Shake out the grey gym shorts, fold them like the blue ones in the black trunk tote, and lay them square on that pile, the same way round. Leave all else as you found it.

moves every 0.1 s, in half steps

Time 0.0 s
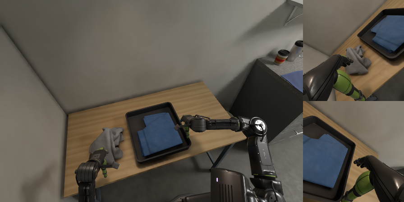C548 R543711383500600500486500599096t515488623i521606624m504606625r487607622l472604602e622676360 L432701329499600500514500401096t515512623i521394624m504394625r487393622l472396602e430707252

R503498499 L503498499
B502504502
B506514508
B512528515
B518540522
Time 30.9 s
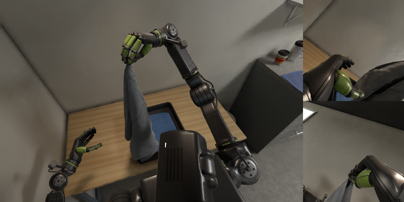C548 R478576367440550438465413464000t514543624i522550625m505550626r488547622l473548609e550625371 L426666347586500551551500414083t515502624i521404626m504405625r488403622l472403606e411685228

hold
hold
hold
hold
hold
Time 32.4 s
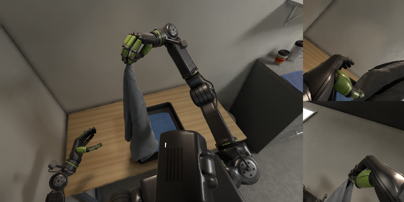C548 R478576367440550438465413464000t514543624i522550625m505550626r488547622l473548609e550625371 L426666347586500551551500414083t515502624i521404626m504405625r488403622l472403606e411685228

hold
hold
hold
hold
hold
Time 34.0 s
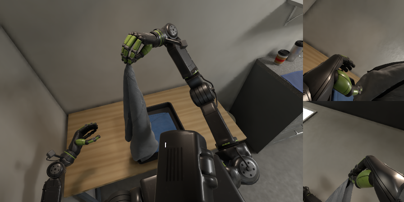C548 R478576368440550438465413464000t514543624i522550625m505550626r488547622l473548609e550625371 L424665355591499540540500409056t515488625i521416626m504417625r488417622l473416610e404684239

L500490543502518501500t500492500i500503500m500503500l499498498e477510569
L501490542502518501500t500502500i500501500m500499500e483512571
L502490540500516500500m500499500e488512571
L505490539500516500500e492516572
L507492539500518500500e494512573
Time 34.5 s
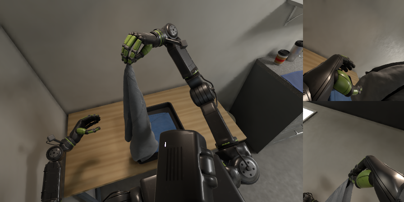C548 R478576368440550438465413464000t514543624i522550625m505550626r488547622l473548609e551625371 L424663365596499526526500404056t515488625i521418626m504417625r488417622l472415609e399688258

L509492537502516501500
L510490536502514501500
L512490535500514500500
L517492536500514500500
L521492536502512501500
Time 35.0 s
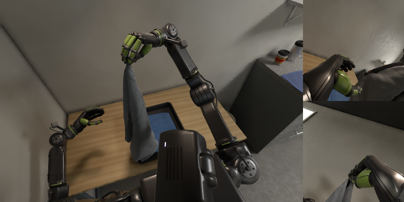C548 R478576367440550438465413464000t514543624i522550625m505550626r488547622l473548609e551625371 L426662376599499511511500401056t515489625i521417626m504417625r488417622l472415609e399689276

L527492535502512501500
L530492535499512502500
L532492534499512502500
L536492532500512500500
L539494531500512500500
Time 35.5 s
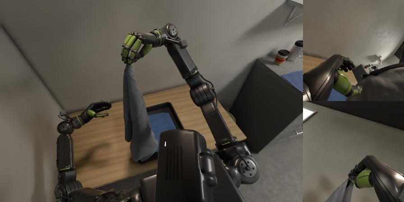C548 R478576368440550438465413464000t514543624i522550625m505550626r488547622l473548609e551625371 L434661386600499499499500400056t515489625i521417626m504417625r488417622l472415609e403689291

L534494525502510501500
L527494521502508501500
L519496511500506500500
L513496506
hold
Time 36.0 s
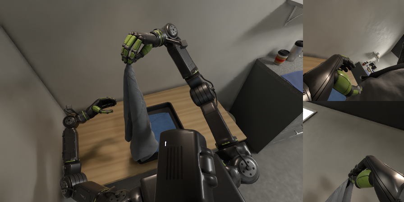C548 R478576368440550438465413464000t514543624i522550625m505550626r488547622l473548609e551625371 L439660390600500493493500400057t515489625i521417626m504417625r488417622l472415609e406689300

hold
L504498498
hold
Lt500495500i500504500m500505500r500505500l500506500
L504498501500502500500
L507498504500504500500i500504500m500505500r500505500l500506500
L509498511500508500500t500496500i500505500m500504500r500504500
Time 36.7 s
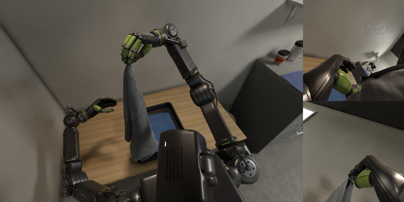C548 R478576367440550438465413464000t514543624i522550625m505550626r488547622l473548609e551625371 L440660391600500491491500400047t515484625i521422626m504422625r488422622l472421609e406689301

L512500518500512500500t500491499i500506499m500503499
L517500521502514501500t500498500i500503500m500502500
L523498520502514501500t500491498i500506499m500504499
L525498517499514502500t500503500i500499500m500500501
L526498515499514502500
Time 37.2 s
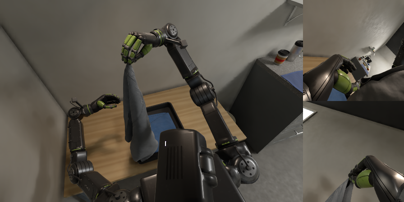C548 R478576368440550438465413464000t514543624i522550625m505550626r488547622l473548609e551625371 L444661396598500478478500402036t515478624i521427625m504426625r488424622l472422609e411685312

L528500512502514501500
L531500511502514501500
L532498510500514500500
L534498506500512500500
L537498503500510500500
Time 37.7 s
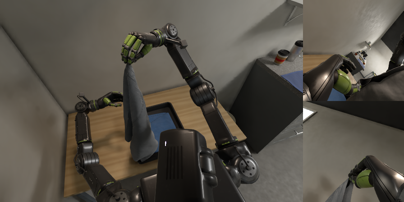C548 R478576368440550438465413464000t514543624i522550625m505550626r488547622l473548609e551625371 L451662399594500467467500406042t515482624i521425625m504425626r488424622l472422609e417682321

L538496501500510500500
L539498500500508500500
L537498499500508500500
L528498497
L519498496502504501500
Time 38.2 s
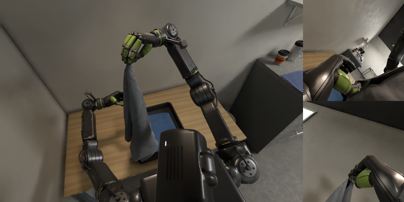C548 R478576368440550438465413464000t514543624i522550625m505550626r488547622l473548609e551625371 L460661400592500460460500408042t515482624i521425625m504425626r488424622l472422609e421683325

hold
L504496498500500500500
hold
hold
L505498496
L508498498500504500500
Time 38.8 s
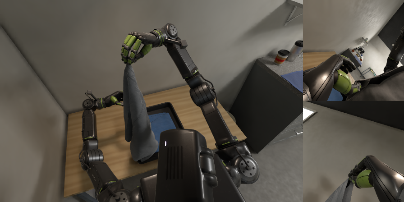C548 R478576367440550438465413464000t514543624i522550625m505550626r488547622l473548609e551625371 L460661399591500459459500409042t515482624i521425625m504425626r488424622l472422609e421683325

L512498501499506502500
L516496501499508502500
L517496500500510500500
L518498498502510501500
L518498498502510501500
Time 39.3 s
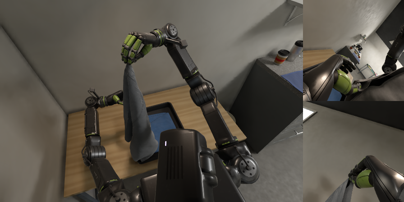C548 R478576368440550438465413464000t514543624i522550625m505550626r488547622l473548609e551625371 L463662400588500452452500412042t515482624i521425625m504425626r488424622l472422609e425680329

L518496495500510500500
L518498491500510500500
L521498487500508500500
L521498483500510500500e502494504
L521498480500510500500e502498501
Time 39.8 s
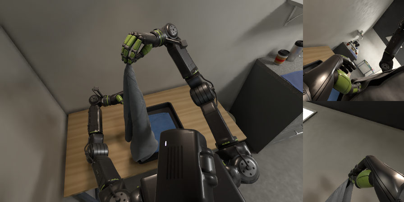C548 R478576368440550438465413464000t514543624i522550625m505550626r488547622l473548609e551625371 L468662398583500444444500417042t515482624i521425625m504425626r488424622l472422609e427679331

L516498484502506501500
L512498489500504500500
L507498493500502500500
hold
hold
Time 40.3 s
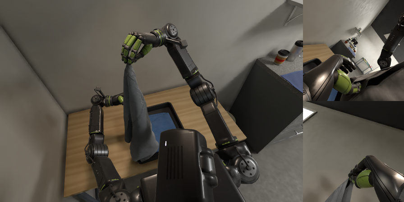C548 R478576368440550438465413464000t514543624i522550625m505550626r488547622l473548609e551625371 L470662395581500441441500419042t515482624i521425625m504425626r488424622l472422609e427680331

hold
hold
hold
hold
hold
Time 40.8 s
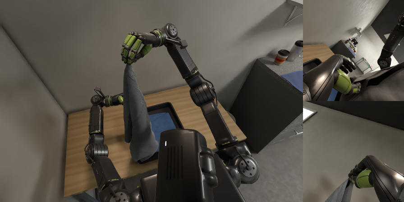C548 R478576368440550438465413464000t514543624i522550625m505550626r488547622l473548609e551625371 L470662396581500441441500419042t515482624i521425625m504425626r488424622l472422609e427680331

hold
hold
hold
hold
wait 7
L508496496
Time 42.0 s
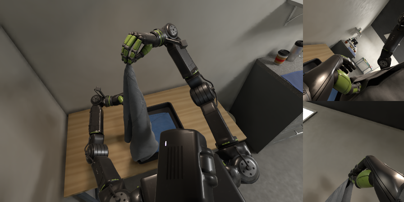C548 R478576368440550438465413464000t514543624i522550625m505550626r488547622l473548609e551625371 L470662396581500441441500419042t515482624i521425625m504425626r488424622l472422609e427680331

L513496495500498500500
L518498495500496500500
L518498495500496500500
L516496494500496500500
L515498496
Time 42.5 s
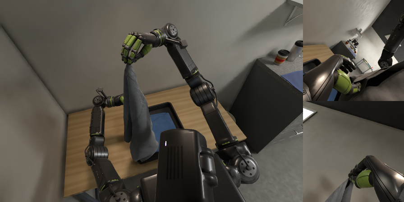C548 R478576368440550438465413464000t514543624i522550625m505550626r488547622l473548609e551625371 L473662395583500444444500417042t515482624i521425625m504425626r488424622l472422609e426683329

hold
hold
L504496498
hold
hold
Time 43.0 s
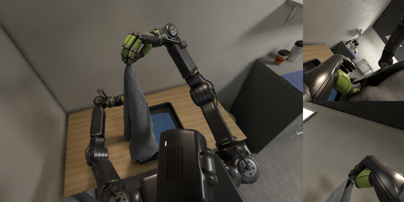C548 R478576368440550438465413464000t514543624i522550625m505550626r488547622l473548609e551625371 L474662395583500444444500417042t515482624i521425625m504425626r488424622l472422609e427683329

hold
hold
L502498494t500495500i500505500m500506499r500505500l500506500
L500498493
L498498492i500505500m500506499r500505500l500506500
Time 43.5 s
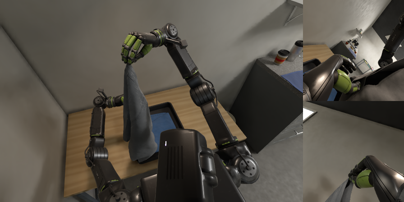C548 R478576368440550438465413464000t514543624i522550625m505550626r488547622l473548609e551625371 L474662394583500444444500417033t515478624i521429625m504430625r488428622l472427609e426683329

L498498492t500496500i500505500m500505500r500505500l501506500
L498498492i500505500r500505500l501506500
L498498492t500497500i500505500m500504500r500505500l500505500
L500498493t500496500i500505500m500505500r500505500l500505500
L500498493i500505500r500505500l500505500
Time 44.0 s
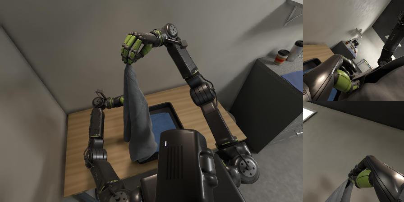C548 R478576368440550438465413464000t514543624i522550625m505550626r488547622l473548609e551625371 L473662393583500444444500417023t515474624i521436625m504436625r488435622l472434609e425684327

L501498491t500496500i500505500m500504500r500506500l500505500
L500498490t500496500i500505500m500505500r500506500l500504500
L498498492t500496500i500505500r500506500l500504500
L500498493t499496500i500505500m500505500r500506500l500505500
L500498493t499496500i500505500m500505500r500506500l500505500
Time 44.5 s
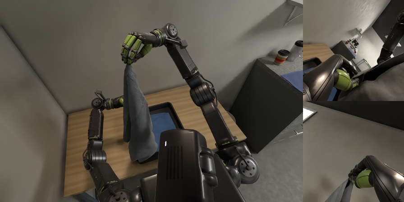C548 R478576368440550438465413464000t514543624i522550625m505550626r488547622l473548609e551625371 L472662391583500444444500417008t515467624i521444626m504443625r488445622l472443609e424685326

L500498493t500496500i500506500m500505500r500506500l500505500
Lt500495500i500506500m500505500r500506500l500505500
Lt500495500i500506499m500505500r500505500l500505500
L502496497t500495500i500505498m500505500l501505500
Lt500494500m500505500
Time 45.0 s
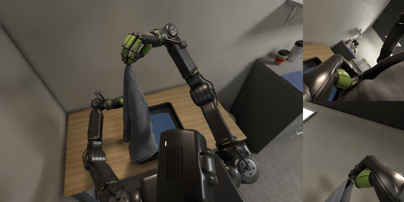C548 R478576368440550438465413464000t514543624i522550625m505550626r488547622l473548609e551625371 L472662391583500444444500417000t515464625i521450626m504450626r488452622l472450609e424686325

Lt500493500
Lt501488496i499506498m500503498
Lt504471487i498516494m501509495
Lt506457475i497525488m501514492
Lt508454471i497526485m501515491
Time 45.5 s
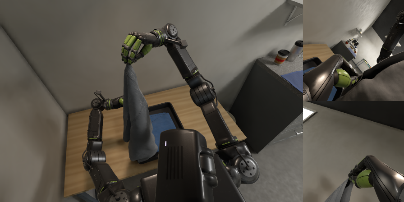C548 R478576368440550438465413464000t514543624i522550625m505550626r488547622l473548609e550625371 L472662391583500444444500417000t513461625i521451625m505450627r488453622l473451609e424685325

Lt508455472
Li497525486
hold
hold
hold
hold
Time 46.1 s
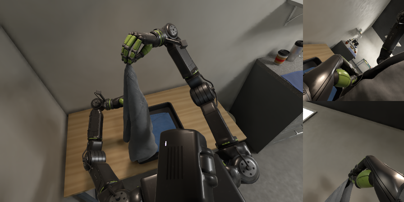C548 R478576368440550438465413464000t514543624i522550625m505550626r488547622l473548609e550625371 L472662391583500444444500417000t512458624i522451625m504450627r488453622l473451609e424685325

hold
hold
hold
hold
hold
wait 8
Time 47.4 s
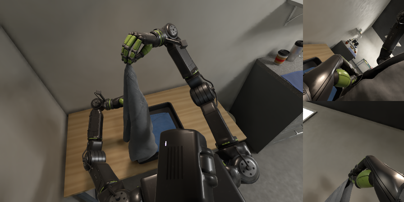C548 R478576368440550438465413464000t514543624i522550625m505550626r488547622l473548609e551625371 L472662391583500444444500417000t512458624i521452625m504449627r488453622l473451609e424685325

hold
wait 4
R505498496502500501500 L502498497502498501500
R507500497503500502500 L499496497
R509500497504500505500 L498496496502498504500
R511500498504498505500 L495494497502498504500
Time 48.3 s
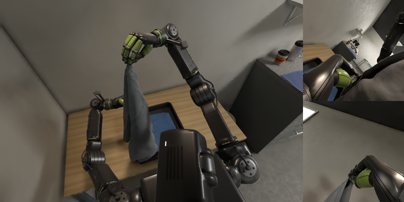C548 R479576368439550439467413462000t514543624i522550625m505550626r488547622l473548609e551626372 L471662391584502445445500416000t512458624i521452625m504449627r488453622l473451609e423685325

R511498498505498506500 L495494497502498504500
R511498498508498506500 L493494496504496505500
R511500498510498507500 L492494494505494506500
R513502499510498510500e506496499 L491492496505494506500
R516504498510498510500 L489490495505494506500
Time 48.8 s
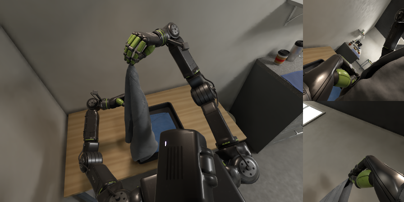C548 R480577368436551442473415455000t514543624i522550625m505550626r488547622l473548609e552625372 L468661390586508449449501414000t512458624i521452625m504449627r488453622l473451609e420684323

R519502501512498511500 L489490495504494508500
R519502501514498512500 L486490495506494509500
R519504501515498513500 L485488494508492510500
R521504502515496513500 L483486493508490510500
R522504503516496516500 L483484493508490510500
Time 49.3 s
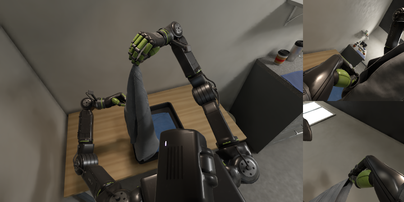C548 R485578370432550447484419444000t514543624i522550625m505550626r488547622l473548609e553626372 L463659390588518456455502411000t512458624i521452625m504449627r488453622l473451609e416682320

R523504501518496517500 L483482493509492511500
R524506504519496515500 L483482493509492511500
R524506504519496515500 L483482493508490513500
R522506503519496515500 L483482493508490513500
R522506503519496515500 L484482492509490511500
